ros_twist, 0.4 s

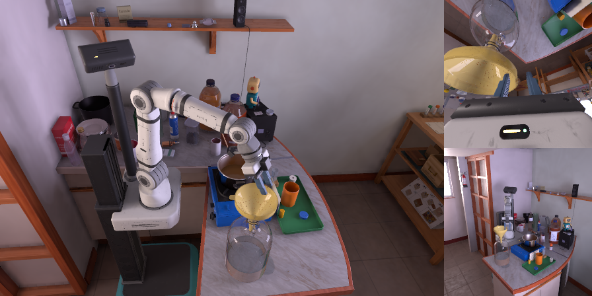R 501 -278 1317, 40 -29 -87, 57 82 -1, 36. Base. Camera 275 -935 2037, 8 77 -63, 100 -7 4

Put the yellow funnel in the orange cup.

twist: {linear: {x: 0.001, y: 0.000, z: -0.005}, angular: {x: 0.00, y: 0.00, z: 0.00}}
gripper: {position: 0.000}
cmd_vel: {linear: {x: 0.000, y: 0.000}, angular: {z: 0.000}}
